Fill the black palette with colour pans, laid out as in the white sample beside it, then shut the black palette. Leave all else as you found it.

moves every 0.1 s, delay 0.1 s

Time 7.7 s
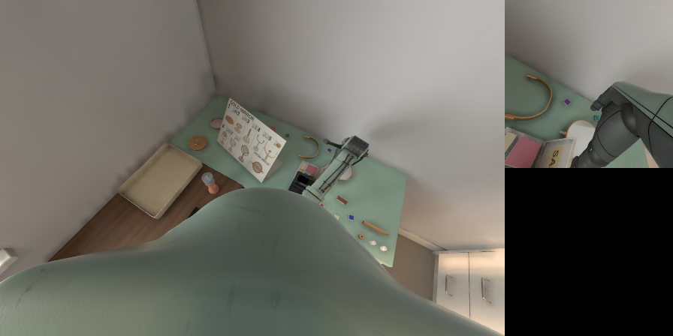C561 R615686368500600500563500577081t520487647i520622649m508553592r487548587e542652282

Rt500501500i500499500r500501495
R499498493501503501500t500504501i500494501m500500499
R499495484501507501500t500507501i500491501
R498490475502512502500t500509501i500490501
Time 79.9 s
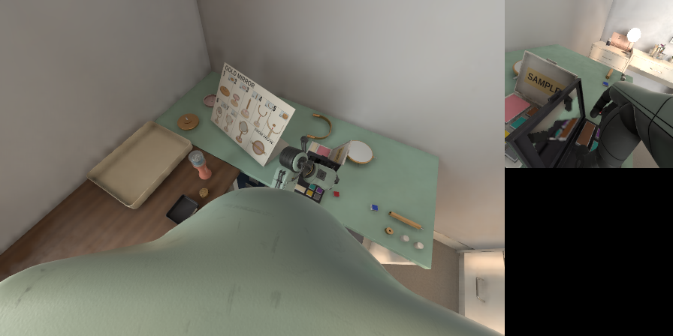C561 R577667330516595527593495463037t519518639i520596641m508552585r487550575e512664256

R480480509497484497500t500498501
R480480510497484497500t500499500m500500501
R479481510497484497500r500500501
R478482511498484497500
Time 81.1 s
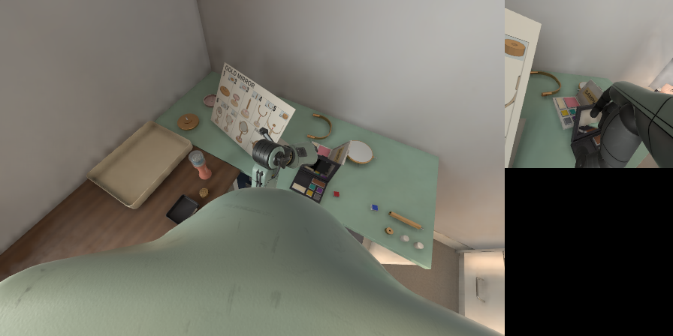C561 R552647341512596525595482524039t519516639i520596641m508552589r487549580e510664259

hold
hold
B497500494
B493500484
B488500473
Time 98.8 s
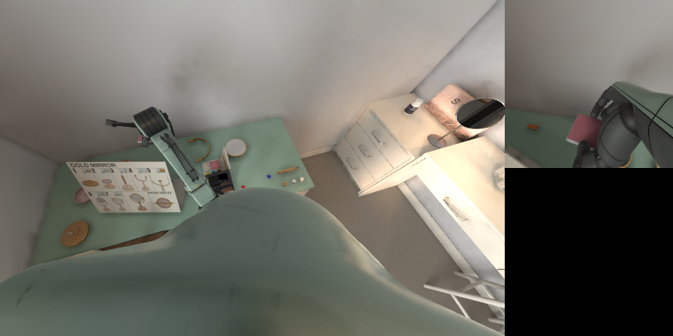C561 R399638359450586495490501600032t522522632i521590633m508554576r487552568e474649287

R537512469499517499500
R536517470499517499500
R534521472499517499500
R532525473499517499500
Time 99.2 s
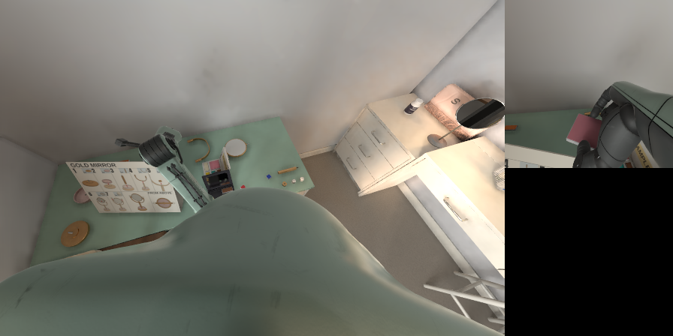C561 R415644347450586507517502599032t522522632i521590633m508554576r487552568e483658272

R531528475499518499500t499508499m500500499
R530531476500518499500
R528533477500518499500
R527535478499517499500
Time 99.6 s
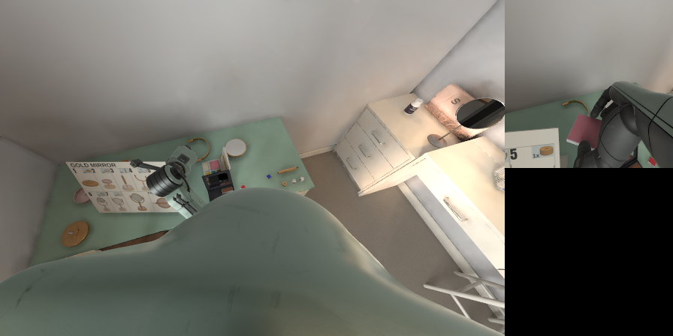C561 R429657337454586520543502590032t521522632i521590633m508554575r487552568e496663256

R525537480499517499500
R524538481500518499500
R523538482500518499500
R522539483500517500500
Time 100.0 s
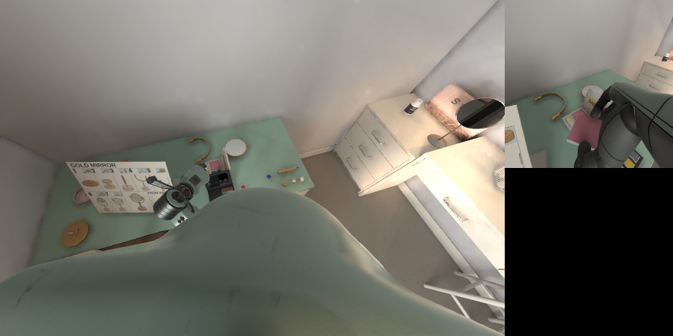C561 R441673328461586532566501576032t520522632i521590633m508554575r487552568e510664246

R520541484500517500500
R519542486499517499500
R517542487499518499500
R516542488499517499500
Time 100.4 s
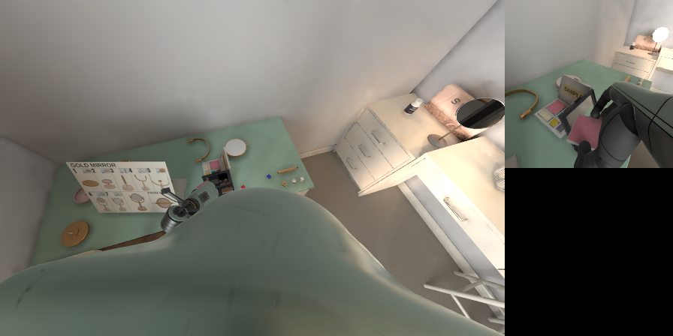C561 R450691322471586541583501555032t520522632i521590633m508554575r487552568e518664242

R514539490500516499500
R511535492500514500500
R508528495499511500500
R506521497499508499500t502508498
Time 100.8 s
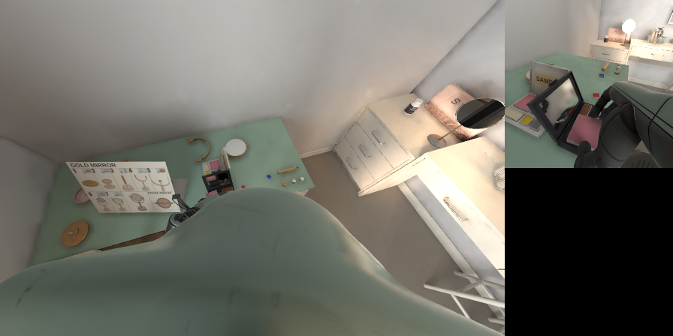C561 R456708318482586548594500535032t520522632i521590633m508554575r487552568e518664243

R503511498499505499500
hold
R500500500
hold
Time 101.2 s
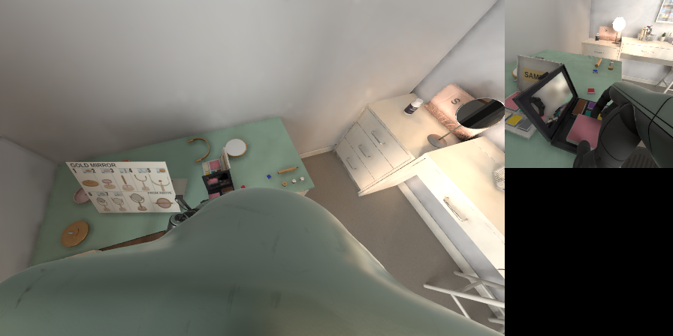C561 R458712318486587548596500529032t522522632i521590633m508554575r487552568e516664243

R500500501
R499502507501499498500
R499505513502498496500
R499508513502499496500
R499509510502499497500
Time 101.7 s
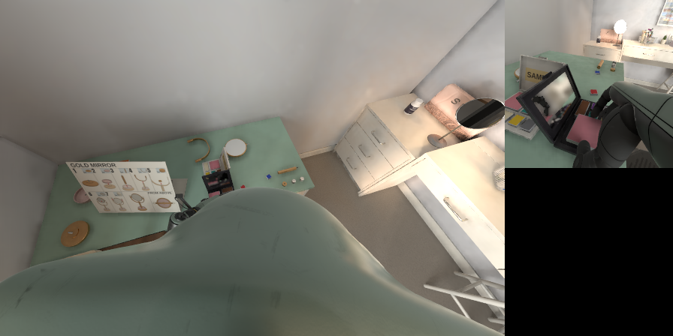C561 R457713321488586549595497530032t522522632i521590633m508554575r487552568e514664244

R499508506
R500506502501500500500
R501504500
R500504500
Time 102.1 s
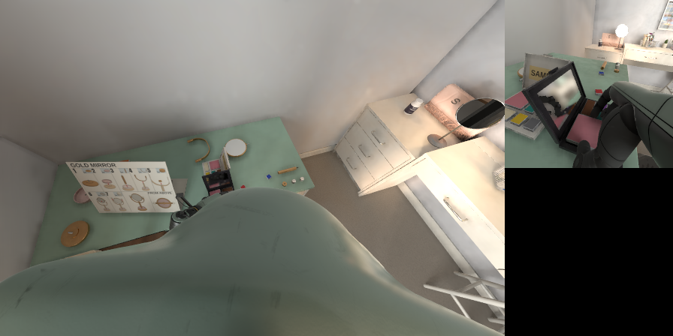C561 R457717324490586551595493531032t522522632i521590633m508554575r487552568e512664245

hold
R499501499
R498500499
hold
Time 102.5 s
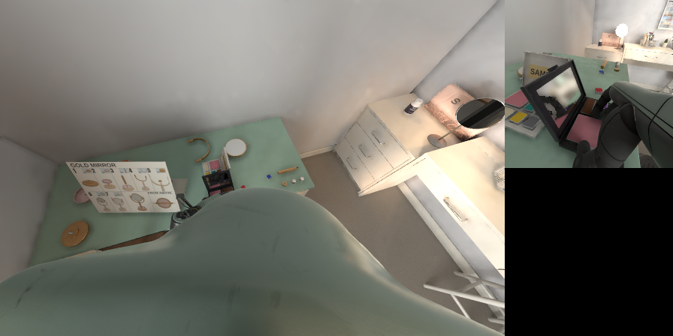C561 R457718324490585551595493531032t522522632i521590633m508554575r487552568e512664245

hold
hold
R500499500t500504499i501496499
R500498500t500501500i500499500
R500496500t500499501i500501501
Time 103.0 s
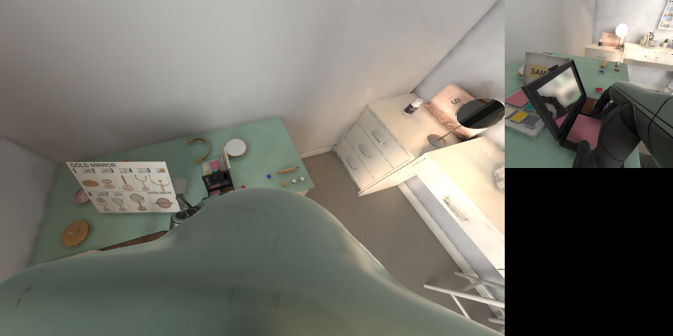C561 R457718324489586551595493531032t522522632i522590633m508554575r487552568e512664245

R500495500t499499502i499501502
R500492500t499498503i499502503
R500489500499499500500t498497506i498504507m500499506r500498505
R501487501496495500500i499504506m500499507r500497508
